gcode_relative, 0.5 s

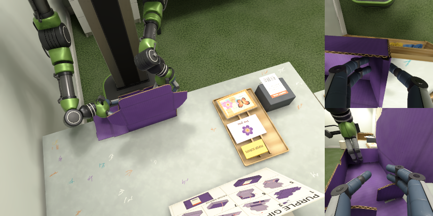R 491 -38 74, 33 92 -20, 94 -30 18, 33, tips 0 -25 145, 12 24 146, -12 25 146. L 450 146 34, 23 -9 -97, 3 100 -8, 36, tips 0 27 144, 12 -29 146, -12 -23 145. Base. Camera 1008 31 974, -47 7 -88, 29 95 -8

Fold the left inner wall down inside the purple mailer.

T1 G91 G1 X0.0 Y0.0 Z0.0 A0.0 B0.0 C0.0 S33.1
T2 G91 G1 X0.6 Y8.1 Z-3.0 A-3.1 B0.7 C-0.6 S25.0
T2 M100 (thumb) 0.0 -4.5 -0.6
T2 M100 (index) 0.0 4.2 -0.5
T2 M100 (middle) 0.0 3.7 -0.4
